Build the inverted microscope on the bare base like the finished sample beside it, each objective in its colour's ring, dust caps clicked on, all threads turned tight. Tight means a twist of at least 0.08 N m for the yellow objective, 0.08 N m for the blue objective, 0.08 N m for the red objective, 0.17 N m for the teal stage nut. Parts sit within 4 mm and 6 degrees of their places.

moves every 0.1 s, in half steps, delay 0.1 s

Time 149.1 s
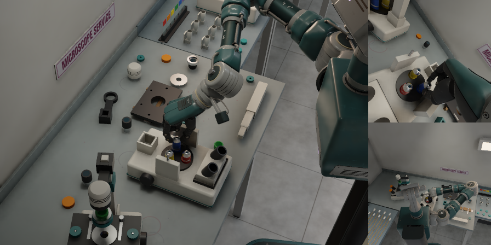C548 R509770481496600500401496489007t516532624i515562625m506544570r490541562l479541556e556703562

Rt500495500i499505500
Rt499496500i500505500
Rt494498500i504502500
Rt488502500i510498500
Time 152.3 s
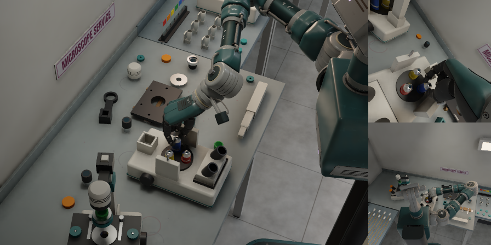C548 R509770480496600500401496489001t505535625i526558625m506545570r490541562l479541556e556703562

Rt514514495
Rt513516494i496485493
Rt513517493i496484493
Ri496484493
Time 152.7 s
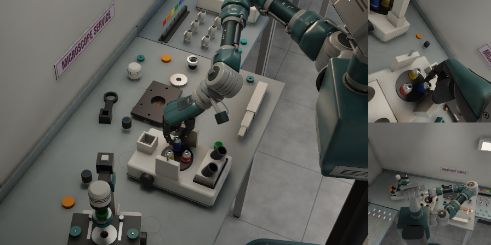C548 R509770481496600500401496489005t510532624i521561625m506545570r490541562l479541556e556703562

Rt510519493
Rt504500500i498501500
Rt502498499i500503500
Rt502496499i499505500
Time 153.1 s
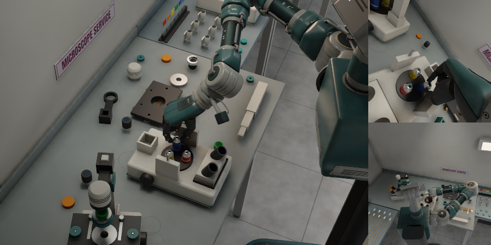C548 R509770481496600500401496489009t515530624i515563625m506545570r490541562l479541556e556703562

Rt499497500i500503500
Rt493499500i506501500
Rt487503500i511497500
Rt486507500i513494500
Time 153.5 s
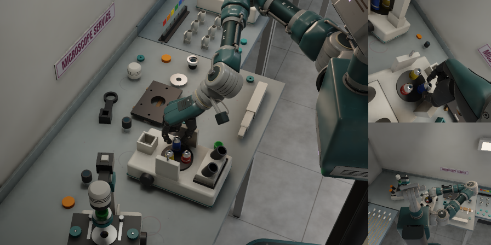C548 R509770480496600500401496489013t512527624i519566625m506545570r490541562l479541556e555703562

Rt491508500i508493500
Rt501510499i500491498
Rt510514498i494486496
Rt513516497i493484494
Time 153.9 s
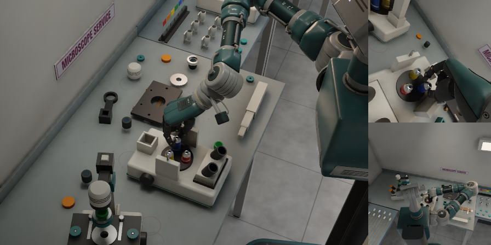C548 R509770480496600500401496489000t502537624i528557624m506545570r490541562l479541556e556703562

Rt515510498i495488495
Rt515511498i495488495
Rt515511497i494488495
Rt514513496i494487494
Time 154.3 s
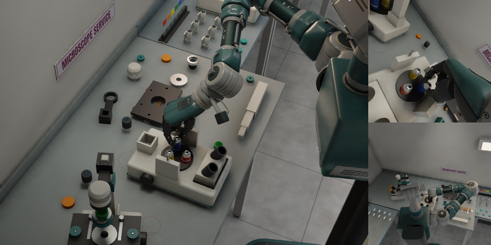C548 R509770481496600500401496489001t505536624i526558625m506545570r490541562l479541556e556703562

Rt514515494i494486493
Ri495485493
Rt513518493i496484493
hold
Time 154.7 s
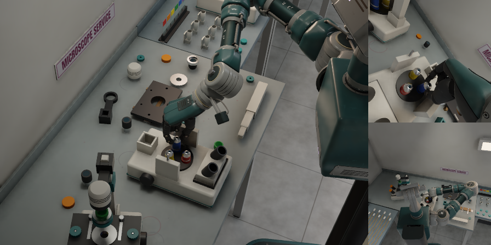C548 R509770480496600500401496489006t510532624i519561625m506545570r490541562l479541556e556703562

hold
Rt504499499i498502500
Rt504496499i498505500
Ri499505500
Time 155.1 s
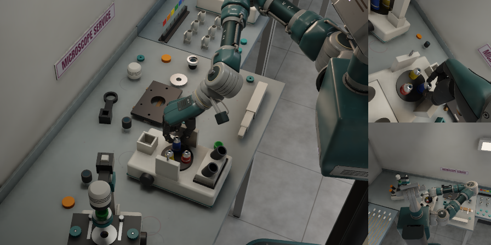C548 R509770480496600500401496489009t514530624i515563625m506545570r490541562l479541556e556703562

Rt497498500i504503500
Rt490501500i510500500
Rt486505500i513495500
Rt488507500i511494500
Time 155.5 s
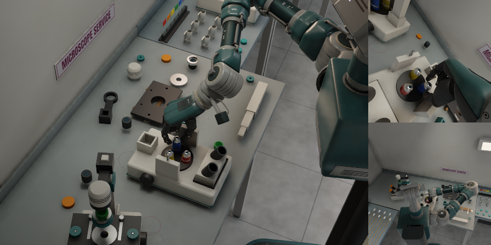C548 R509770480496600500401496489012t509528624i523566625m506545570r490541562l479541556e556703562

Rt496509500i503491499
Rt506513499i495487497
Rt513516497i492483494
Rt515511498i494488495
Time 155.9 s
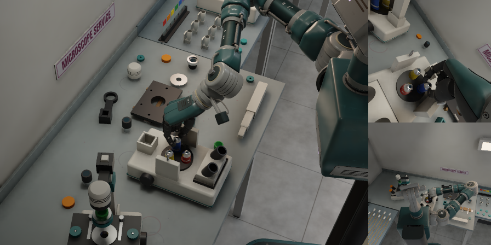C548 R509770480496600500401496489000t502537624i527557625m506545570r490541562l479541556e556703562

hold
Rt515511497i494488495
Rt515512496
Rt515514495i494487494
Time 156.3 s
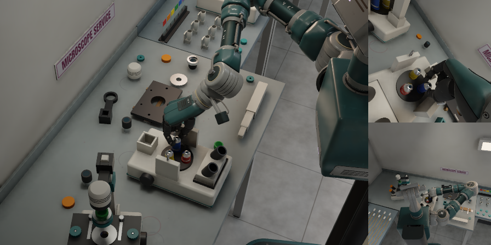C548 R509770480496600500401496489001t504536624i525558625m506545570r490541562l479541556e556703562

Rt515515494
R503500500500502500500t516516494i496485493
Rt515517494
Ri499484494
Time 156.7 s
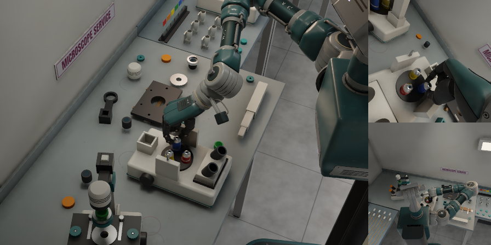C548 R508770480496600500401496489004t506534623i519560625m506545570r490541562l479541556e556703562

R503498497t511516495i500485494
Rt510508498i498493498
Rt511497500i497503500
Rt511493501i498507500
